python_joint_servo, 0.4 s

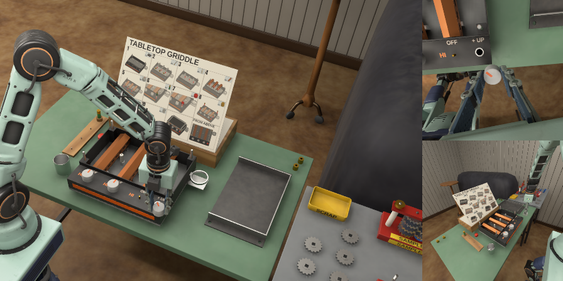R joints 14 24 -39 122 23 41 -76, 296 -296 135, 0 0 -100, 13 -99 0, 36. Torso joints 405. Base. Camera -466 -659 1241, 69 20 -70, 35 -93 8
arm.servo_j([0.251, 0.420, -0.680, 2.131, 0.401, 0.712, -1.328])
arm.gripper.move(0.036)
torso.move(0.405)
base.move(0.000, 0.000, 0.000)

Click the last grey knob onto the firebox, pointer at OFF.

arm.servo_j([-0.034, 0.402, -0.805, 2.203, 0.451, 0.702, -0.670])
arm.gripper.move(0.027)
